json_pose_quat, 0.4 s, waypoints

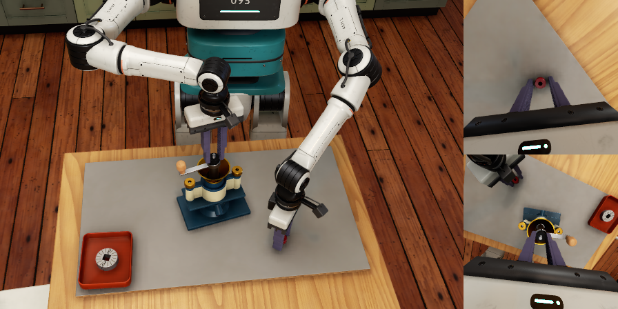R 445 -71 229, 0 0 -100, 31 -95 0, 25. L 561 107 28, 0 0 -100, 87 -48 0, 41. Base. Camera 1342 -95 1254, -66 5 -75, 4 100 3
{"right": {"position": [0.445, -0.071, 0.229], "rotation": [0.002, -0.988, -0.155, 0.000], "gripper": 0.025}, "left": {"position": [0.561, 0.107, 0.028], "rotation": [0.002, -0.862, -0.508, 0.001], "gripper": 0.041}, "base": [0.000, 0.000, 0.000]}

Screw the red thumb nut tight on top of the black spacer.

{"right": {"position": [0.445, -0.070, 0.224], "rotation": [-0.001, -0.988, -0.155, 0.002], "gripper": 0.000}, "left": {"gripper": 0.001}}
